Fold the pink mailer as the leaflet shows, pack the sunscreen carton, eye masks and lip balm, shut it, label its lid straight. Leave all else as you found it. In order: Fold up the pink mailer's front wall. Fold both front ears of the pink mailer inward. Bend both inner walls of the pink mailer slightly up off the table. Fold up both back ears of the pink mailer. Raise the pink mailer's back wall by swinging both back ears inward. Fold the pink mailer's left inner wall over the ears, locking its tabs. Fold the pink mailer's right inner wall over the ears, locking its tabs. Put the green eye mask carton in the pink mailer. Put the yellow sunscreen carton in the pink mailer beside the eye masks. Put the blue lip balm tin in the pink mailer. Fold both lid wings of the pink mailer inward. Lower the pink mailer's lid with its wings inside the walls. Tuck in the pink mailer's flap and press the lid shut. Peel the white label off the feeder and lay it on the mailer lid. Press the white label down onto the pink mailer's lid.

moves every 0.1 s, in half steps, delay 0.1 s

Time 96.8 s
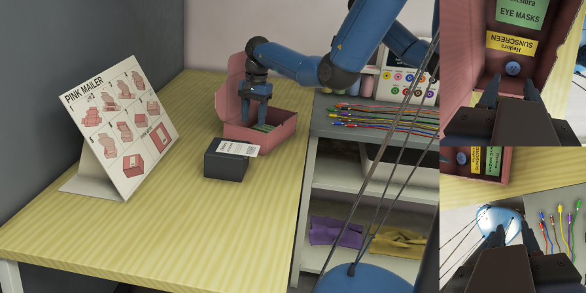C525 R599597608479597493522512597034e663571560 L532628576500600500585500447047e576565509

R499484498e505470497 L499484498e498472501
R502496499
L500500500
hold
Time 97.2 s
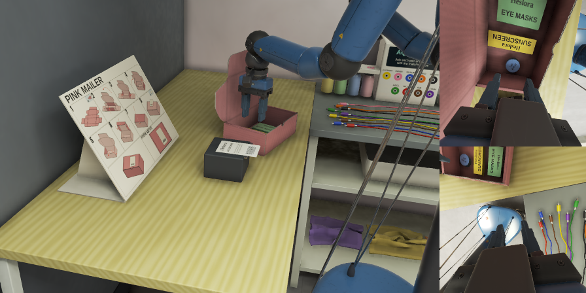C525 R599594608479597493522512597034e664565559 L532625576500600500585500447047e575559509

hold
R482498509 L500476500505500497500
R461498518 L500450500508500492500
R440498530 L500428500510502489500
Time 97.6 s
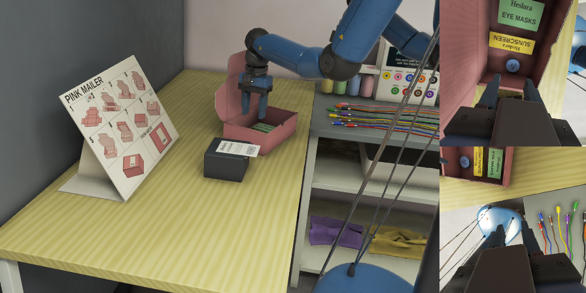C525 R596594610479597493522512597034e662566560 L532621576502600502585500447047e575559509

R423500539500496500500 L498410501510500491500
R417500540502480499500 L491402498510500491500
R417498540502462501500 L481408497510500489486
R417498540504440501500 L450436490506500492500
